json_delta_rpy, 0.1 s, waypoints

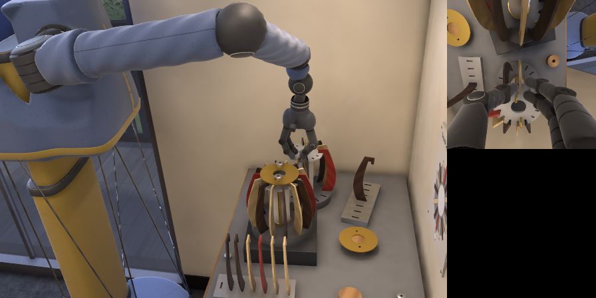R 739 63 233, -5 4 -100, -94 32 6, 10, tips 0 -18 176, 15 15 178, -15 14 178. Base. Camera 779 -1311 1071, -19 84 -51, 98 16 -10

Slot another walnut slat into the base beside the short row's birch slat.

{"arm": {"position": {"x": -1.5, "y": -2.8, "z": 59.9}, "rotation": {"roll": 0.0, "pitch": 0.1, "yaw": 0.0}, "grip": 0.07, "thumb": {"thumb_x": 0.0, "thumb_y": -0.5, "thumb_z": 0.5}, "index": {"index_x": 0.0, "index_y": 2.0, "index_z": 0.0}, "middle": {"middle_x": 0.0, "middle_y": 1.7, "middle_z": 0.0}}}
